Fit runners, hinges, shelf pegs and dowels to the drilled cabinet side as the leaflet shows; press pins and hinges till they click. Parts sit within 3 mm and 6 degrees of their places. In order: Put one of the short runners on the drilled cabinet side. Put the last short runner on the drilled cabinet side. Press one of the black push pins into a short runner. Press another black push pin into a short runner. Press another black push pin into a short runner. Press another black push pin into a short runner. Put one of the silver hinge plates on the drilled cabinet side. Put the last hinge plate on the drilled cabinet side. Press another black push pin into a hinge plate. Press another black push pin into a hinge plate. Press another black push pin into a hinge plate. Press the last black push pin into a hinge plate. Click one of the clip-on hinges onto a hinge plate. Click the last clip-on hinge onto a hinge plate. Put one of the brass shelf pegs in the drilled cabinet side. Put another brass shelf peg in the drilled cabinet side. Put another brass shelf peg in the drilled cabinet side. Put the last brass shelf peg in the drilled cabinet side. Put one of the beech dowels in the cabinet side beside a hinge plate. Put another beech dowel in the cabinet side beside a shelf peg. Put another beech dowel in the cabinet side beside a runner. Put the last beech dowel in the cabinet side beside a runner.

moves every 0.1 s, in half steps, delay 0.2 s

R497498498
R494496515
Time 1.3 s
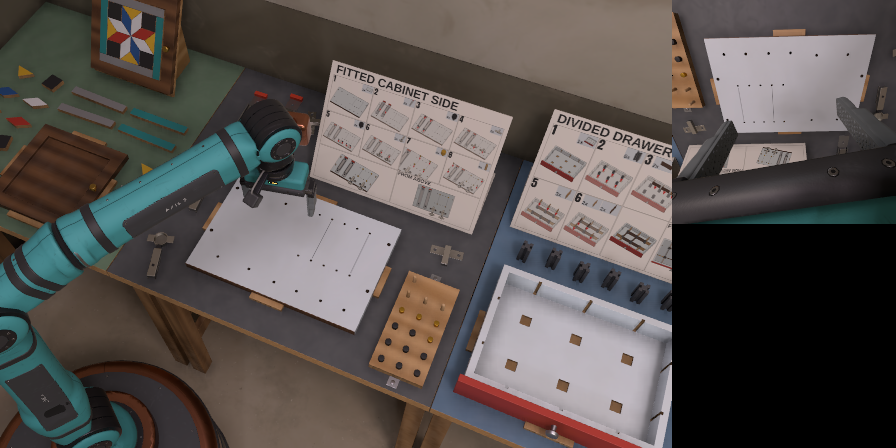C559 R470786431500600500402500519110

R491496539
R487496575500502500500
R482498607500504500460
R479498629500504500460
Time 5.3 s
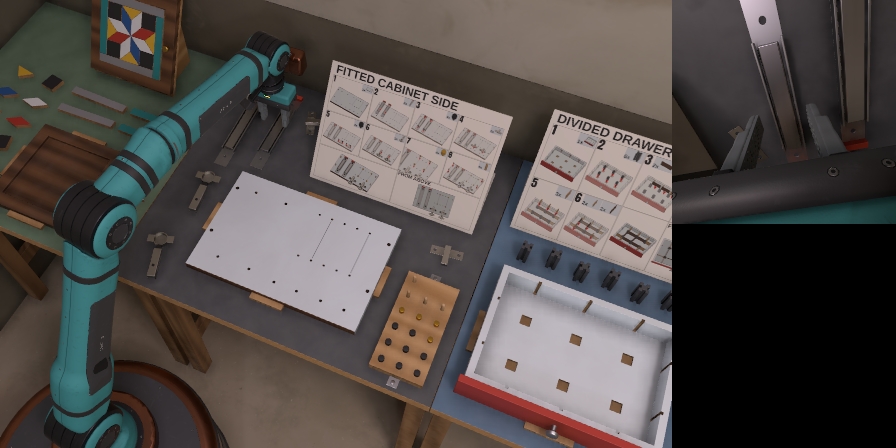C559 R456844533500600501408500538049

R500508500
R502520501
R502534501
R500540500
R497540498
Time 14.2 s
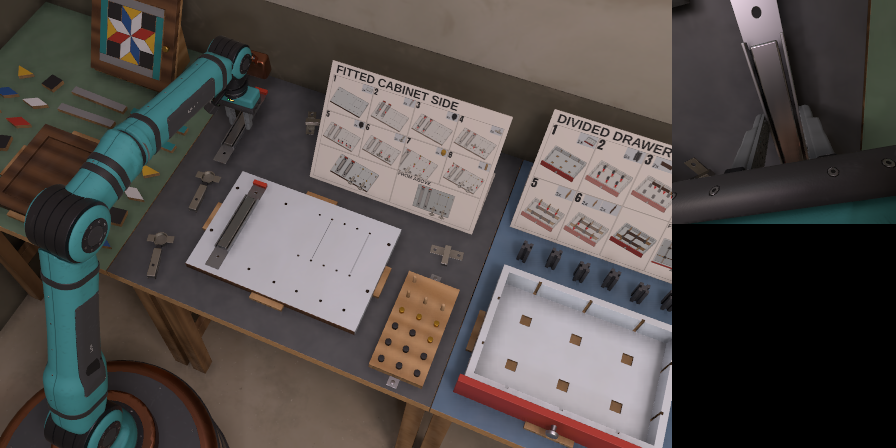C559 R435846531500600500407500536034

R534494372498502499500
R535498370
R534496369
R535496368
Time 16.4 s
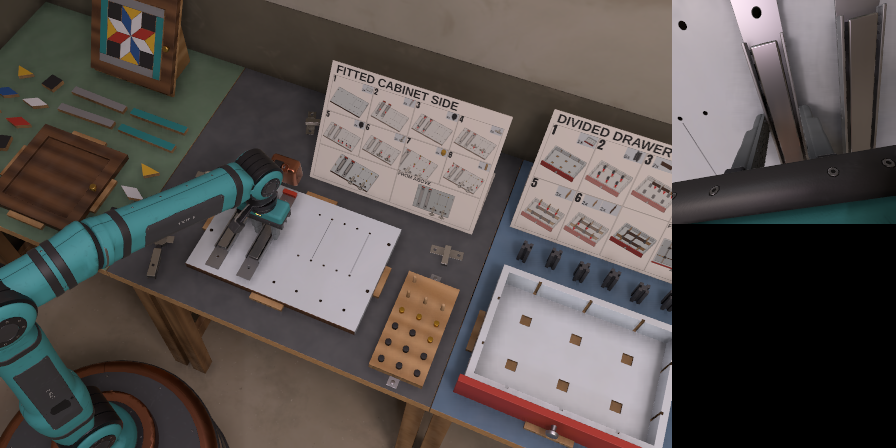C559 R456848453500600500408500539034

R498502499
R498502499500500500515
hold
hold
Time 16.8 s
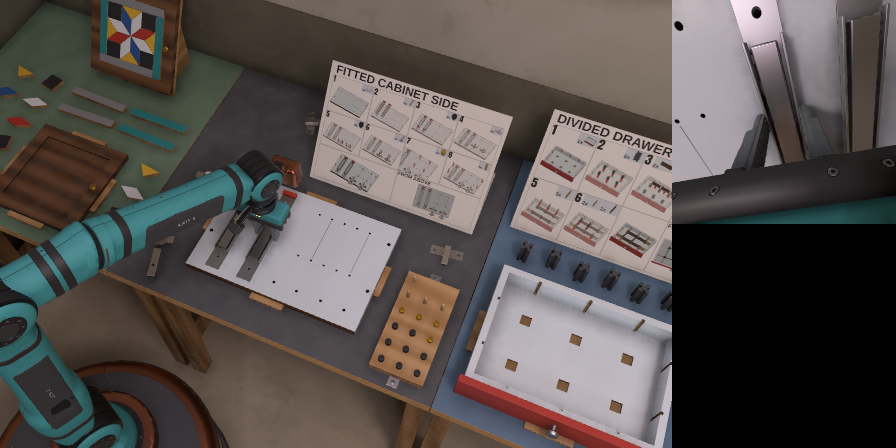C559 R456849453500600500408500539034

hold
R498494499
R503478495
R514460487
R541456466
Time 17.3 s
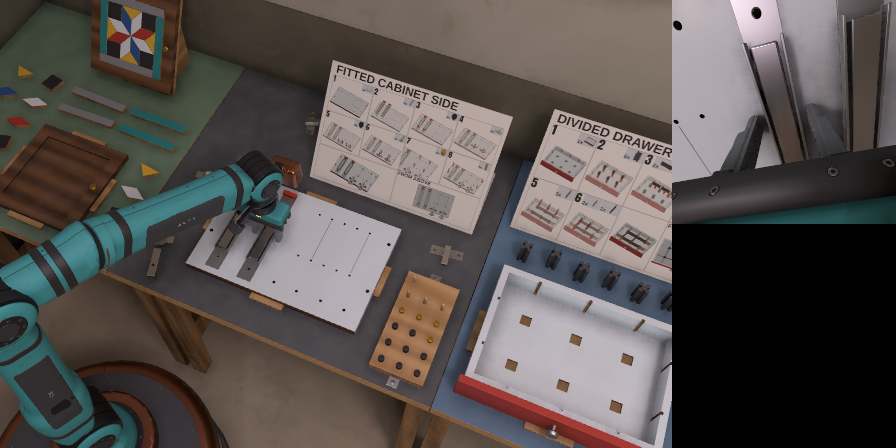C559 R456850453500600500408500539049

R572466442500500500477
R594482425
R604492419
R603496416
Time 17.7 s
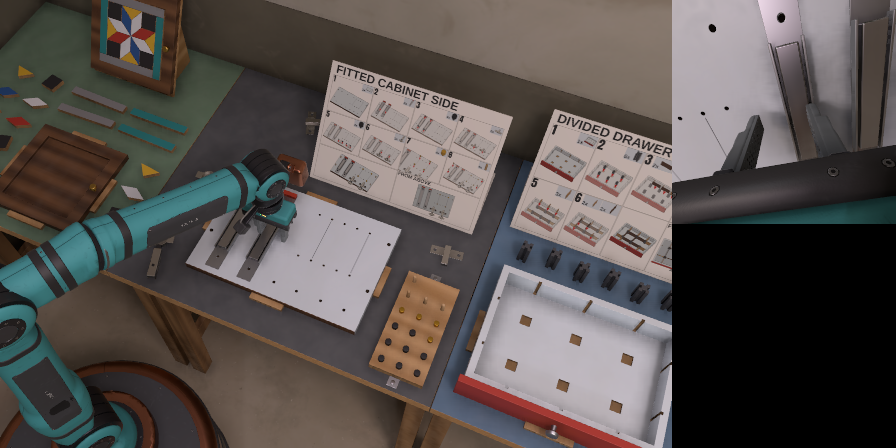C559 R462844449500600500408500539039

R603496416
R604496415
R606498416
R606498416
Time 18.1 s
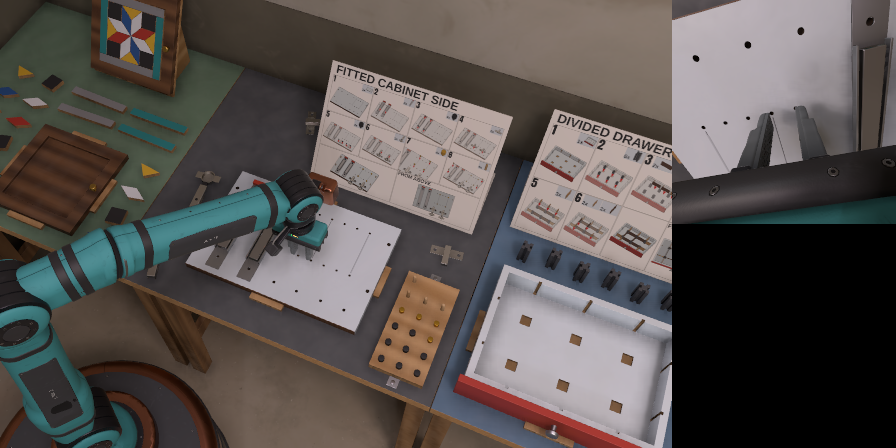C559 R479843435499600500408499539026

R606498416
R605498417
R605498417
R605498417
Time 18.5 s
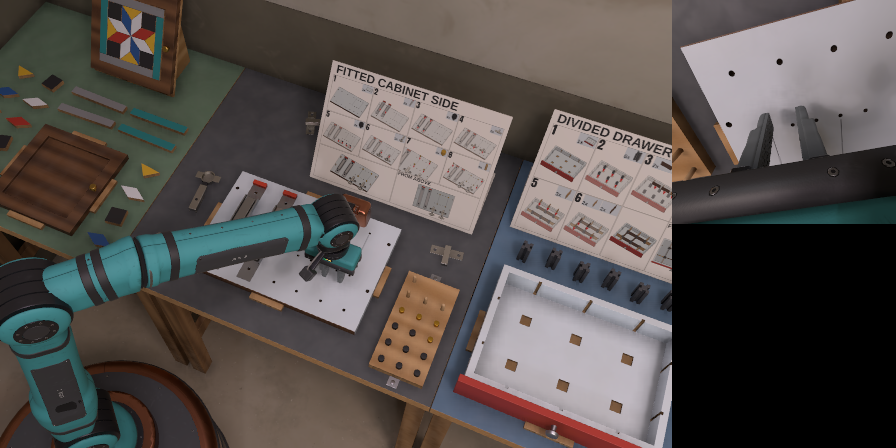C559 R497843421499600500408499539026

R603498416
R598500422
R585502431
R564506449
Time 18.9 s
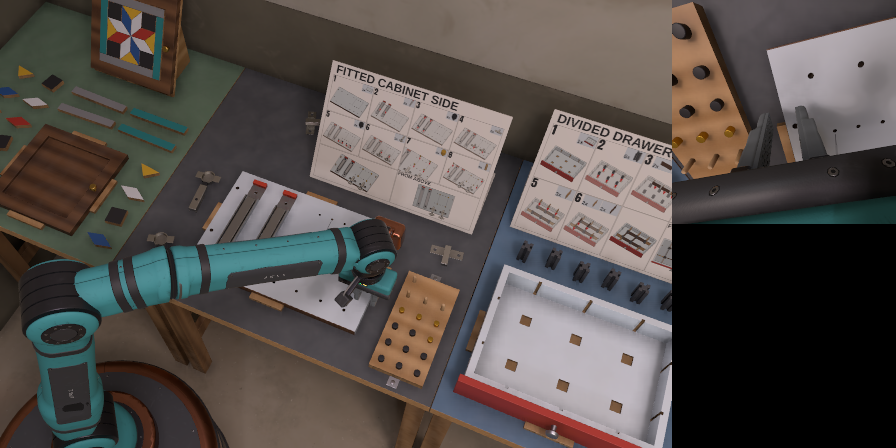C559 R515843407499600500408499539026

R542510464
R520506481
R508504491
hold
